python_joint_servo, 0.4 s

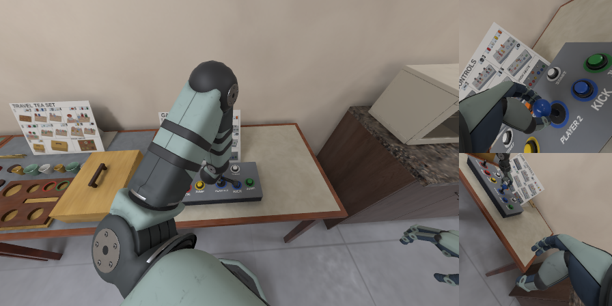R joints 146 78 63 126 67 -24 -81, 392 -258 1133, 0 1 -100, 65 76 0, 53, tips 13 6 105, 20 72 105, 5 72 105, -8 34 55. L joints 129 3 -4 137 21 41 37, 392 301 915, 0 0 -100, -84 -54 0, 29, tips 13 -18 105, 20 -61 105, 5 -59 106, -9 -36 47. Torso joints 789. Base. Head 36 49. Camera 116 45 1519, 53 39 -76, 59 -81 0
right.servo_j([2.550, 1.364, 1.100, 2.204, 1.165, -0.424, -1.407])
right.gripper.move(0.053)
right.move_thumb(0.013, 0.006, 0.105)
right.move_index(0.020, 0.072, 0.105)
right.move_middle(0.005, 0.072, 0.105)
right.move_ring(-0.008, 0.034, 0.055)
left.servo_j([2.243, 0.059, -0.065, 2.392, 0.359, 0.708, 0.645])
left.gripper.move(0.029)
left.move_thumb(0.013, -0.018, 0.105)
left.move_index(0.020, -0.061, 0.105)
left.move_middle(0.005, -0.059, 0.106)
left.move_ring(-0.009, -0.036, 0.047)
torso.move(0.789)
base.move(0.000, 0.000, 0.000)
head.move(0.630, 0.858)

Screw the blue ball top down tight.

right.servo_j([2.551, 1.366, 1.101, 2.206, 1.166, -0.424, -1.406])
left.servo_j([2.464, 0.040, -0.073, 2.456, 0.368, 0.526, 0.675])
left.gripper.move(0.039)
left.move_thumb(0.012, -0.012, 0.105)
left.move_index(0.020, -0.068, 0.105)
left.move_middle(0.005, -0.065, 0.106)
left.move_ring(-0.009, -0.035, 0.049)
